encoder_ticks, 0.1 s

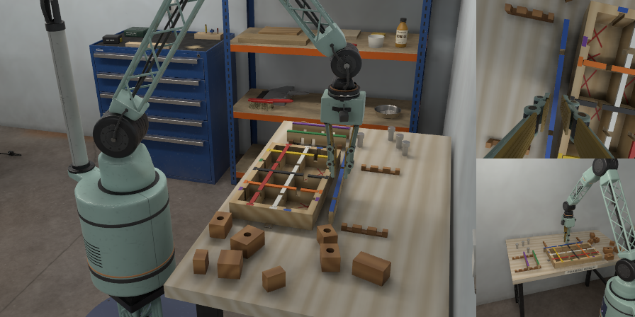R joints 52 28 114 0 38 100, 447 -524 924, 0 0 -100, -47 88 0, 24. Torso joints 21. Base. Camera -787 -1360 1682, 62 65 -44, 71 -71 -4
2635,2364,3343,2050,2486,3185,24,21,0,0,2048

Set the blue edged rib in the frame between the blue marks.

2635,2368,3346,2050,2477,3185,24,21,0,0,2048
